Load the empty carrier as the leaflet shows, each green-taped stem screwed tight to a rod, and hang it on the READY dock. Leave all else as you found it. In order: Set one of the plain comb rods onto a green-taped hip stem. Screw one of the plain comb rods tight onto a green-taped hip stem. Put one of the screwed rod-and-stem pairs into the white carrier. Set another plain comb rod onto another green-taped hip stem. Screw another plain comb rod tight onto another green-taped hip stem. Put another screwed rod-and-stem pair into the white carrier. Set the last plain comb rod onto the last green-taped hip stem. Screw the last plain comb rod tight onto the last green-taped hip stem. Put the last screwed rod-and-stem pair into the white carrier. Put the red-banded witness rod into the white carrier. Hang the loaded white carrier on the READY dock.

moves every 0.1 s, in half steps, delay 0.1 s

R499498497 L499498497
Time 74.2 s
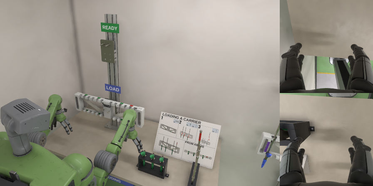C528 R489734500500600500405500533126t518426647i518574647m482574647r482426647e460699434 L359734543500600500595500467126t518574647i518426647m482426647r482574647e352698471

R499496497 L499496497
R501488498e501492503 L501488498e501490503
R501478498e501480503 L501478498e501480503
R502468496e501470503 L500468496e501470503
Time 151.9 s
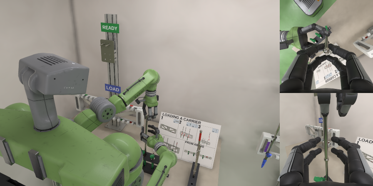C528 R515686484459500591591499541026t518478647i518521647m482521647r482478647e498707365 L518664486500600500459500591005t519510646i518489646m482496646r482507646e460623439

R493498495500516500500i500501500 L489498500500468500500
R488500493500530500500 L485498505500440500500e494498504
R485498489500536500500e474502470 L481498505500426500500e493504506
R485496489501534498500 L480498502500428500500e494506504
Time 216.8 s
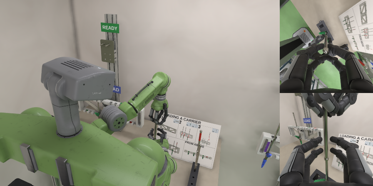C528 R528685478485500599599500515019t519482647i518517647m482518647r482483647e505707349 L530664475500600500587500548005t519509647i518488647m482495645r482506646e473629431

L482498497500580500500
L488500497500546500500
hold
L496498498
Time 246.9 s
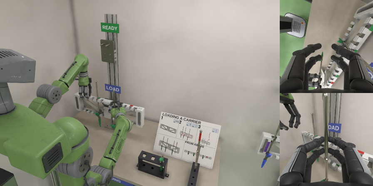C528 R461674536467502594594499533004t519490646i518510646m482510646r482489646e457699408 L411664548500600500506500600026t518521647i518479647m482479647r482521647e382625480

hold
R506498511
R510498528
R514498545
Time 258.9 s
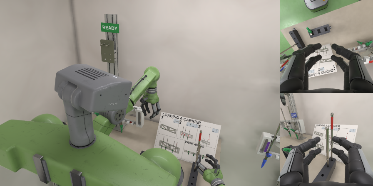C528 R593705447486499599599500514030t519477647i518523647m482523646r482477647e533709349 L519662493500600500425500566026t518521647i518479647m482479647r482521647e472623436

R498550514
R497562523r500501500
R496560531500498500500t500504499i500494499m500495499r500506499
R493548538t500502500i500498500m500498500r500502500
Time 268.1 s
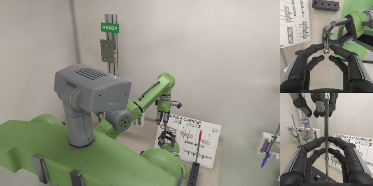C528 R541685471485498599599499515005t519490646i518511647m482511646r482490646e516709343 L536663473500600500475500403011t518514645i518487645m482488645r482514645e480625426

L499498487500418500500
L499498487500430500500
Rt500513494i500478489r500517492 L498500490500452500500
L497500497500478500500
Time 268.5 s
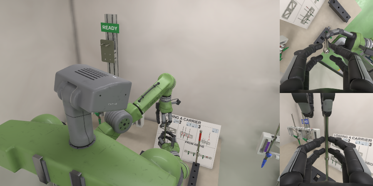C528 R541685471485498599599499515005t519490646i518512647m482511646r482490646e516709343 L537663470500600500537500407019t518518647i518482647m482483646r482517646e480626424

L496498498500494500500
hold
hold
Lt500495500i500505500m500505500r500496500
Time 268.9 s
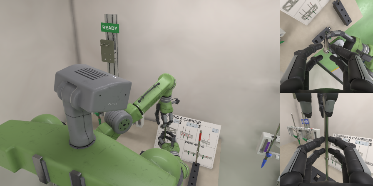C528 R541685471485498599599499515005t519490646i518511647m482511646r482490646e517709343 L537663470500600500542500409019t518518647i518482647m482483646r482517646e480626424

hold
L499498497t500495500i500506500r500496500
Lt500495500i500506500m500505500r500496500
L496498498t500495500i500501499m500505500r500496500
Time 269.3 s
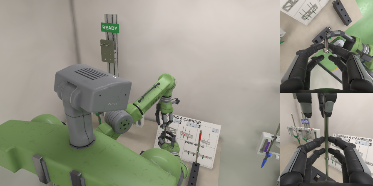C528 R541685471485498599599499515005t519490646i518511647m482511646r482490646e516709343 L537663470500600500542500409009t518512647i518487647m482488646r482513646e480626424

Rt500510496i500483493m500486494r500513495 Lt500495500i500501499m500505500r500496500
Rt500504499i500494498m500495499r500505499 L496500498t500500499m500505500r500495500
Rt500499500i500501500m500501500r500499500 Lt500501499m500505500
Rt500499500i500501500m500501500 Lr500495500
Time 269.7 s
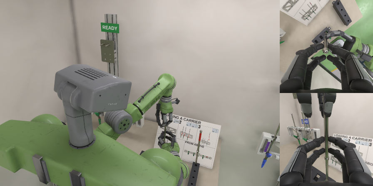C528 R541685471485499599599499515007t519489647i518512647m482512647r482489647e516709343 L537663470500600500542500409009t518511647i518486647m482493647r482508647e480626424

Rt500498499i500502499m500502499r500498499 Lt500497499i500504498m500502499r500498499
Rt500498499i500502499m500502499r500498499 Lt500493498i500510496m500508496r500492496
Rt500495500i500504500m500505500r500495500 Lt500489496i500516494m500514493r500487493
Lt500488495i500518493m500516492r500485492
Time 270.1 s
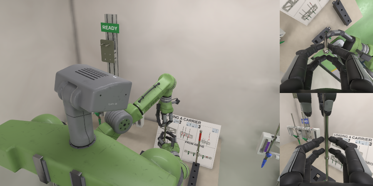C528 R541685471485499599599499515011t519487646i518514646m482514646r482487646e516709343 L537663470500600500542500409007t518510646i518487646m482495646r482507646e480626424

Rm500502500
Ri500501500m500501500 Lm500515492
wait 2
L496498500500504500500
L494498504500530500500
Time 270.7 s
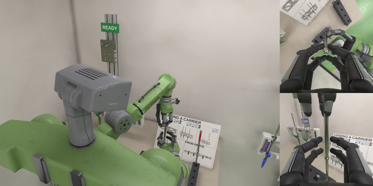C528 R541685471485499599599499515018t519483646i518517647m482517646r482483647e516709343 L537663470500600500542500409005t518510646i518488647m482496646r482506646e480626424

R498498499 L494498508500560500500
L495500511500588500500
L497498514500606500500
R498498499 L500498515500612500500
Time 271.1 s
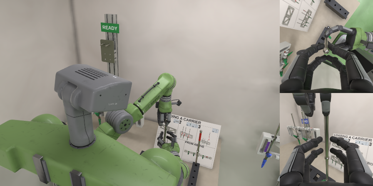C528 R541685471485499599599499515018t519483646i518517647m482518646r482483647e517709343 L537663472500600500504500400005t518510646i518488647m482496646r482506646e481627425

L505500515500614500500
L507500514500616500500
R498498499 L509498510500614500500
L512498507500614500500
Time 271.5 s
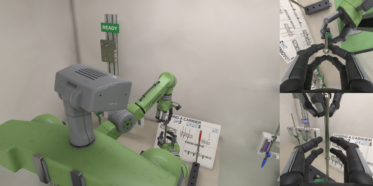C528 R541685471485499599599499515018t519483646i518517647m482518646r482483647e517709343 L538663476500600500421500438005t519510646i518488647m482496646r482506646e484628429

L514498503501614498500
R498500499 L513498499501614498500e512496507
Re501498503 L514498497500614500500e510486502
R498498499e501502503 L513500495500616500500e509482499
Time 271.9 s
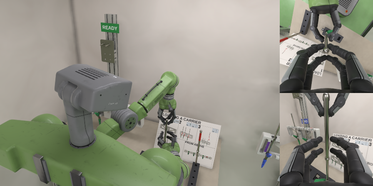C528 R541685471485499599599499515018t519483646i518517647m482518646r482483647e517708343 L542663477500600500401500517005t519509646i518488647m482496646r482506646e486627430

Re504506506 L510498491500616500500e507488499
L508498486501616498500e506494496
L506498485501614498500e505502493
R497498501 L503500482500614500500e506504496
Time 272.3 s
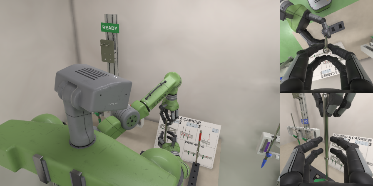C528 R542685471485499599599499515018t519483646i518517647m482518646r482483647e517709344 L545663475500600500447500585005t519509646i518488647m482496646r482506646e488625429

L499500480500616500500
L495498481500616500500
L492500484500614500500
R498498499 L489500485500614500500e491498490
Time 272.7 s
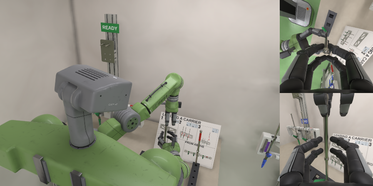C528 R542685471485499599599499515018t519483646i518517647m482518646r482483647e517709344 L546663472500600500529500596005t519509646i518488647m482496646r482506646e488628427

L487498484500614500500
L482498486500614500500
R498500499 L480500490500612500500
L483500495500598500500
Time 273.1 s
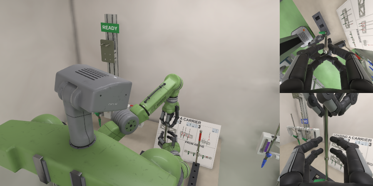C528 R542685472485499599599499515018t519483646i518517647m482518646r482483647e517709344 L544663469500600500586500552005t519509646i518488647m482496646r482506646e486628426

L484498496500578500500
L488498497499546502500
hold
R498498499 L496498498500502500500
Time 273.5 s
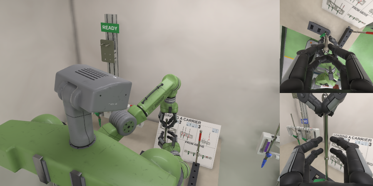C528 R542685472485499599599499515018t519483646i518517647m482518646r482483647e517709344 L542663469500600500600500498005t519509646i518488647m482496646r482506646e484629425

hold
Rt500503500i500497500m500498501r500503500
R496496500t500505500i500495500m500496501r500505500
Ri500495500r500505500
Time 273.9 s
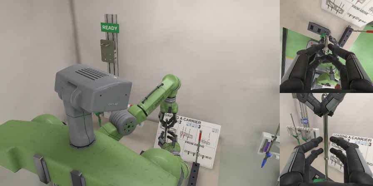C528 R542685472485499599599499515015t519485646i518516647m482517647r482484647e517709344 L542663469500600500600500497005t519509646i518488647m482496646r482506646e484628425

R496498500t500505500i500495500m500494500r500505500
Rt499500500i500494500m500494500r500505500
Ri500499500m500494500r500501500
Rt500503499i500496498m500496498r500504498 Lt500491496i500512495m500511495r500489495
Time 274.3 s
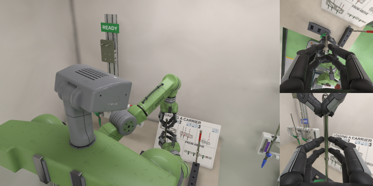C528 R542685472485499599599499515009t518487647i518512648m482512648r482488648e517709345 L542663469500600500600500497005t519509646i518488647m482496646r482506646e484628425

Rt500510497i500489495m500490495r500512495 Lt500497499i500504499m500504499r500496499
Rt500514494i500481491m500482491r500519491 Lt500501500i500499500m500499500r500501500
Rt500514494i500479490m500480490r500521490 Lt500501500i500499500m500499500r500501500
Rm500480490 Lt500502499i500498499m500498499r500502499
Rt500513494 Lt500502500i500498500m500498500r500502500
Lt500506500i500495500m500493500r500506500
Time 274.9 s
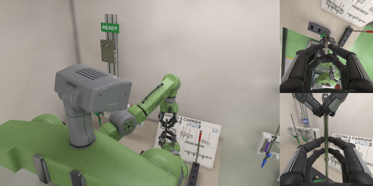C528 R542685472485499599599499515005t518490646i518511646m482510646r482490646e517709345 L542663469500600500600500497011t519512646i518486646m482493646r482509646e484628425

Lt500506500m500490500r500508500
Lt500504500i500498500r500507500
Lr500504501
Lr500502501
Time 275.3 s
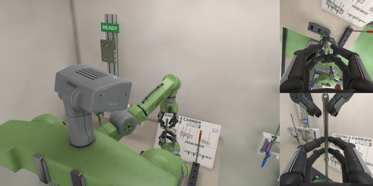C528 R542685472485499599599499515005t518490646i518511646m482510646r482490646e517709345 L542663469500600500600500497020t519518647i518482647m482484646r482516646e484628425

hold
L496500498500494500500
L501500498498470499500
L504498500498440499500
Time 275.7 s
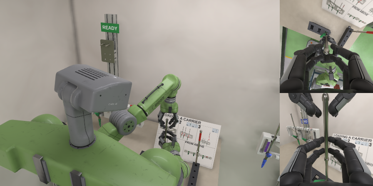C528 R542685472485499599599499515005t518490646i518511646m482510646r482490646e517709345 L542663469500600500600500506019t519518647i518482647m482483646r482517647e485628425

L510498502501412498500
L511498505502394501500e510486506
Re500496500 L510498508500386500500e513492510
Re501500503 L508498512501384498500e510492513
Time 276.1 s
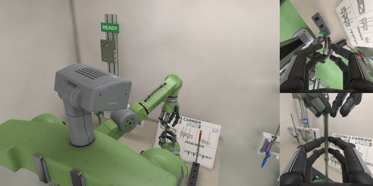C528 R542685472485499599599499515005t518490646i518511646m482510646r482490646e517709344 L545663470500600500571500571019t519518647i518482647m482483646r482517647e486624426

Re503504503 L503500514501384498500e508492512
Re503504503 L500498515500386500500e505492513
Re503504503 L498498514500386500500e505494513
L494498515500386500500e500496511
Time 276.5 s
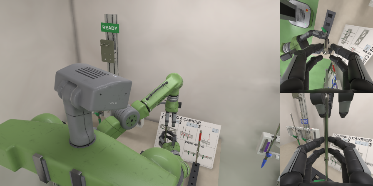C528 R542685472485499599599499515005t518490646i518511646m482510646r482490646e517710345 L546663474500600499493500600019t519518647i518482647m482483646r482517647e488622428

Re501500503 L489498515500386500500e498496510
L486498512501386498500e496500509
Re501496503 L484498508501384498500e493502506
L480498507500384500500e493506506
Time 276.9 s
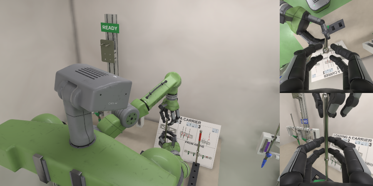C528 R542685472485499599599499515005t518490646i518511646m482510646r482490646e517710345 L545663476500600500428500569019t519518647i518482647m482483646r482517647e487622430

L479498504500384500500e491506505
R496500498 L478502502500386500500
L477498497500386500500
L479496493500386500500
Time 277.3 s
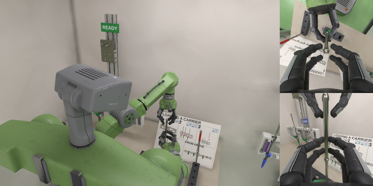C528 R542685472485499599599499515005t518490646i518511646m482510646r482490646e517710345 L541663478500600500400500491019t519518647i518482647m482483646r482517647e485622430

L480498490500386500500
L482500486498384499500
L485500483498384499500
Rt500514493m500482491r500519491 L488500482499384502500
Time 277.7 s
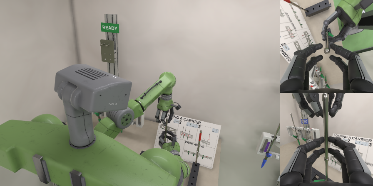C528 R542685472485499599599499515005t518490646i518511646m482510646r482490646e517710345 L538663475501600500449500414019t519518647i518482647m482483646r482517647e481623427

L492498482499384502500
L495498481500384500500
L499498480500384500500
L501500481500388500500
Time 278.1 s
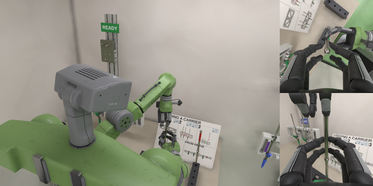C528 R542685472485499599599499515005t518490646i518511646m482510646r482490646e517710345 L538663472500600500521500402019t519518647i518482647m482483646r482517647e481624425

L503498486500402500500
L505500489500420500500
L502500494500454500500
L497500497500484500500
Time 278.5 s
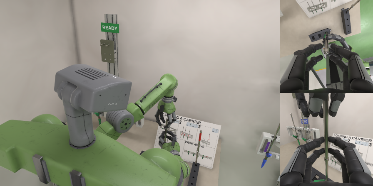C528 R542685472485499599599499515005t518490646i518511646m482510646r482490646e517710345 L539663470500600500576500436019t519518647i518482647m482483646r482517647e481625424

L496498498
hold
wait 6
L498498495
L497496492t500497500i500503500m500502501r500497500
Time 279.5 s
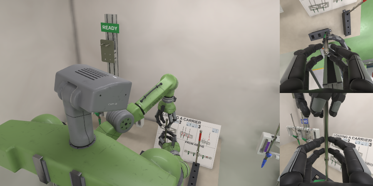C528 R542685472485499599599499515005t518490646i518511646m482510646r482490646e517710345 L539663470500600500578500438019t519518647i518482647m482483646r482517647e481625424

Lt500495500i500505500m500504501r500495500
Lt500495500i500505500m500504500r500495500
Lt500495500i500506500m500506500r500495500
Lt500495500i500501500m500506500r500495500
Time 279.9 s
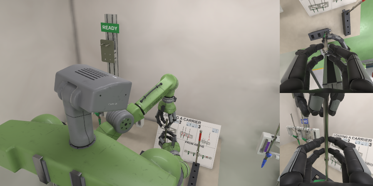C528 R542685472485499599599499515004t518490646i518511646m482510646r482490646e517710345 L539663469500600500578500438012t519514647i518486647m482486647r482513647e481625423

L496498498t500495500m500505500r500495500
Lt500500499m500506500r500495500
Lt500499500i500503499m500503500
Lt500495498i500510497m500506497r500494497
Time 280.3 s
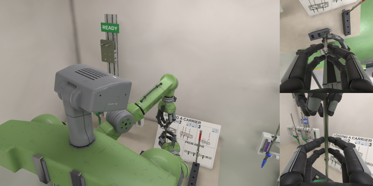C528 R542685472485499599599499515004t518490646i518511646m482510646r482490646e517710345 L539663469500600500578500438009t519511647i518485647m482492647r482508647e481625424

Lt500490496i500515494m500512494r500489494
Lt500487494i500519491m500515491r500485491
Li500518492
Lr500486493
Lm500514493
Rt500511495i500484493m500486494r500514494 L496500498
Rt500504498i500494498m500495498r500505498
Rt500499500i500501500m500501500r500499500
Rt500499500i500501500m500501500r500499500
Rt500498500i500502500m500501500r500498500
Rt500498500i500502500m500502500r500498500
Rt500495500i500505500m500505500r500495500
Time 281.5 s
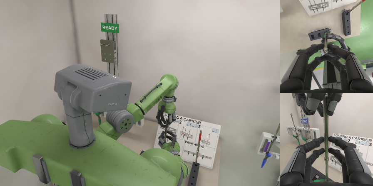C528 R542685472485499599599499515010t518488646i518513647m482513647r482487647e517710345 L539663469500600500578500438005t519509646i518488647m482495645r482505645e481625424

Ri500504500
hold
hold
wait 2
L496500498498504499500
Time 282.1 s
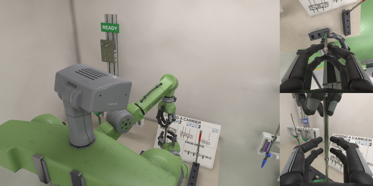C528 R542685472485499599599499515018t518483646i518518647m482517647r482483647e517710345 L539663469500600500578500438005t519509646i518488647m482495645r482505645e481625424

L493500501498530499500
L489500506500560500500
L487500510501588498500
L488500512501606498500
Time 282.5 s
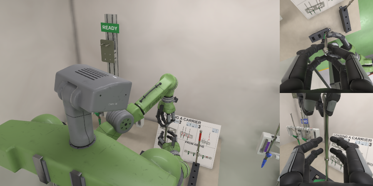C528 R542685472485499599599499515018t518483646i518518647m482517647r482483647e517710345 L538663470500600500556500417005t519509646i518488647m482495645r482505645e481627425

L491500516500614500500
L495500517500614500500
L500500515500614500500
L503500514500616500500
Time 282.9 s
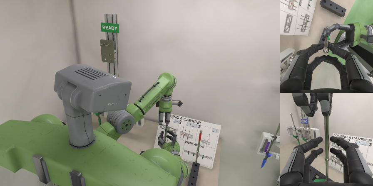C528 R542685472485499599599499515018t518483646i518518647m482517647r482483647e517710345 L537663473500600500487500401005t519509646i518488647m482495645r482505645e482628427

L505500513500616500500
L509500510501614498500
L510498506501616498500
L511500505503616499500
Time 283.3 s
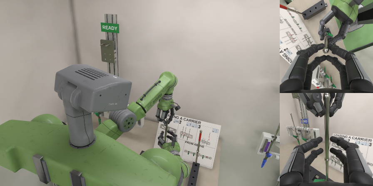C528 R542685472485499599599499515018t518483646i518518647m482517647r482483647e517710345 L539663476500600499417500444005t519509646i518488647m482495645r482505645e484628430

L513500501503616499500e512490503
L514498497500616500500
Re501498503 L514500493500616500500e509482499
Re503504503 L511500489501614498500e506488496
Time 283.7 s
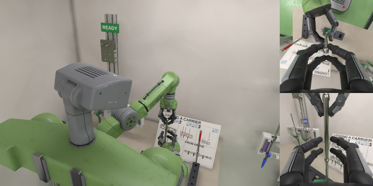C528 R542685472485499599599499515018t518483646i518518647m482517647r482483647e517709344 L543663477500600499407500536005t519509646i518488647m482495645r482505645e487625431

Re503504503 L507498488501614498500e505496493
L506498485501616498500e505504493
L502500484501616498500e503506493
Re500494500 L499500480501616498500e501506492
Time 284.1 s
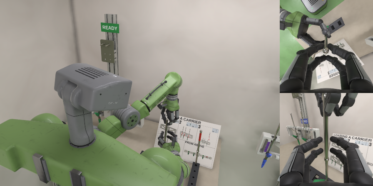C528 R542685472485499599599499515018t518483646i518518647m482517647r482483647e517710345 L546663475500600500455500589005t519509646i518488647m482495645r482505645e488625429

R497498497 L495500481500616500500e499512491
R497498497 L491500481502616501500e498512490
L488500482500614500500
L485500485500614500500
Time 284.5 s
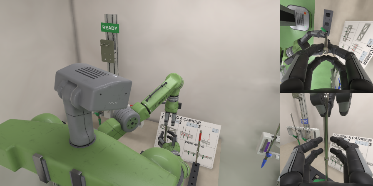C528 R542685472485499599599499515018t518483646i518518647m482517647r482483647e517710344 L546663471500600500537500593005t519509646i518488647m482495645r482505645e488627427

L481500488500616500500
L480500490500612500500
L482500492500600500500
L483500495500578500500
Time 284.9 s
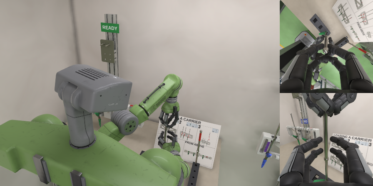C528 R542685472485499599599499515018t518483646i518518647m482517647r482483647e517710345 L543663469500600500597500525005t519509646i518488647m482495645r482505645e485629425

L488500497498546499500
hold
L496500500500502500500
hold
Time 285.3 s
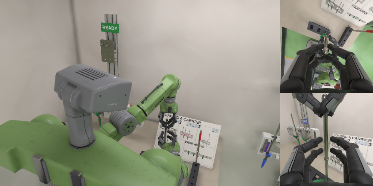C528 R542685472485499599599499515018t518483646i518518647m482517647r482483647e517710345 L542663469500600500600500497005t519509646i518488647m482495645r482505645e484629425

hold
R496498498t500502501i500496500m500497500r500503500
R494496498t500504501i500494500m500494500r500505500
Rt500505500r500505500
Rt500506500i500494500m500494500r500505500
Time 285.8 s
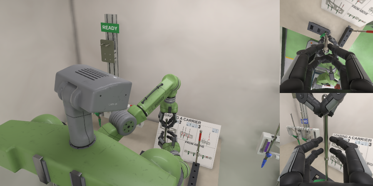C528 R542685472485499599599499515012t518486647i518514647m482514647r482486647e517710344 L542663469500600500600500497005t519509646i518488647m482495645r482505645e484629425

Rt500506500i500496500m500494500r500505500
R496500500t500501499i500497499m500498499r500502499 Lt500491496i500513494m500511495r500490495
Rt500506496i500490495m500490495r500509496 Lt500497499i500505499m500504499r500496499
R497500501t500511494i500482491m500483491r500516492 Lt500501500i500499500m500499500r500501500
